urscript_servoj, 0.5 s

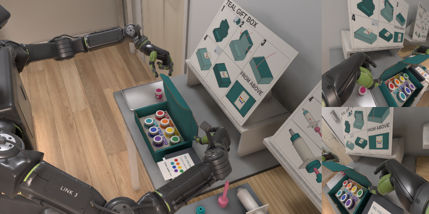R joints 67 45 -68 65 127 -48 1, 614 -174 154, -18 80 -58, 97 22 0, 24, tips 15 20 124, 15 74 126, 7 44 74, -10 40 66, -21 39 59. L joints 54 40 -41 67 105 -58 9, 612 185 155, -17 -80 -58, -98 20 0, 24, tips 15 -20 124, 15 -74 126, 7 -43 74, -10 -40 66, -21 -39 60. Torso joints 357. Base. Camera 227 -794 951, 26 68 -68, 93 -36 -1
servoj([1.1763, 0.7850, -1.1885, 1.1373, 2.2223, -0.8431, 0.0250]) # right
rq_move(190) # right
set_thumb([0.015, 0.020, 0.124]) # right
set_index([0.015, 0.074, 0.126]) # right
set_middle([0.007, 0.044, 0.074]) # right
set_ring([-0.010, 0.040, 0.066]) # right
set_little([-0.021, 0.039, 0.059]) # right
servoj([0.9493, 0.7010, -0.7152, 1.1623, 1.8409, -1.0195, 0.1500]) # left
rq_move(191) # left
set_thumb([0.015, -0.020, 0.124]) # left
set_index([0.015, -0.074, 0.126]) # left
set_middle([0.007, -0.043, 0.074]) # left
set_ring([-0.010, -0.040, 0.066]) # left
set_little([-0.021, -0.039, 0.060]) # left
set_torso([0.357])
set_base([0.000, 0.000, 0.0000])

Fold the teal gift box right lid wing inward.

servoj([1.1791, 0.7619, -1.2142, 1.2076, 2.1705, -0.7511, 0.0976]) # right
set_middle([0.007, 0.044, 0.073]) # right
servoj([0.8748, 0.6067, -0.5776, 1.2356, 1.6547, -1.0347, 0.2364]) # left
set_index([0.015, -0.073, 0.125]) # left
set_torso([0.356])
set_base([0.000, 0.000, -0.0002])
